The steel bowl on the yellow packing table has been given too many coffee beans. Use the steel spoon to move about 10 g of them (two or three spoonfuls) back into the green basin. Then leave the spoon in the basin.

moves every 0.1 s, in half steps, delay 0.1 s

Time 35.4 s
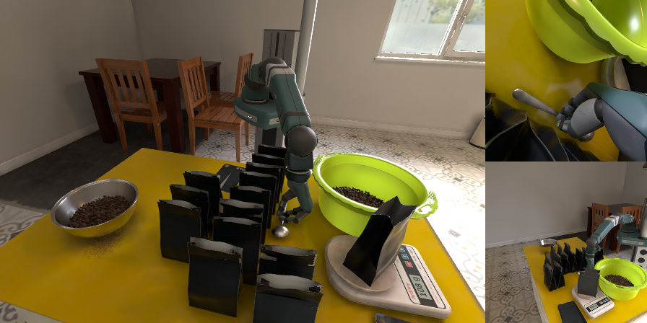C530 R533620372447584509574551456000t514538623i521548625m504549625e528534462

R501502461487494500500
R499502460487492500500i500501500
R499502460484492501500
R495502460482494500500
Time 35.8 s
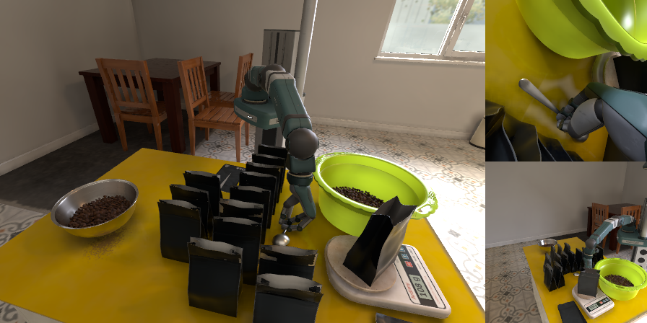C530 R533620365447585499576547455000t514538623i521548624m504550625e528540461

R489502462482496500500
R487502463482496500500
R488502465482496500500
R491504473487498500500
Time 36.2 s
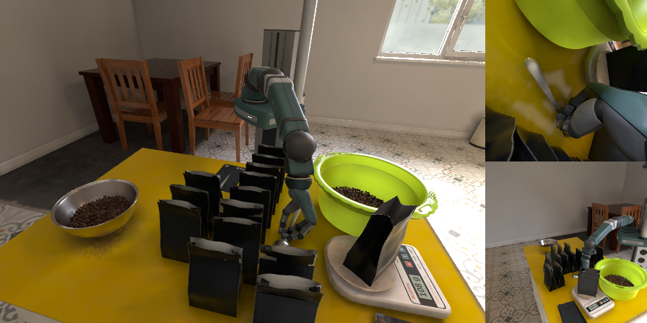C530 R531619357447584487577541451000t514538623i521548624m504550625e527543460

R493504481491498500500
R496504489
hold
hold
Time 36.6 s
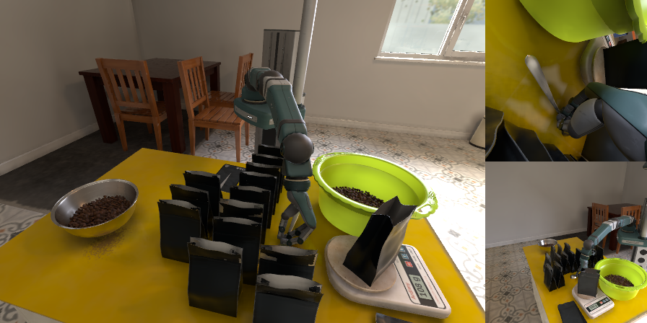C530 R530619354447583483577540451000t514538623i521547624m504550625e526544460

R498502499498500499500
R497502496
R496502494496502498500
R496502489493506497500
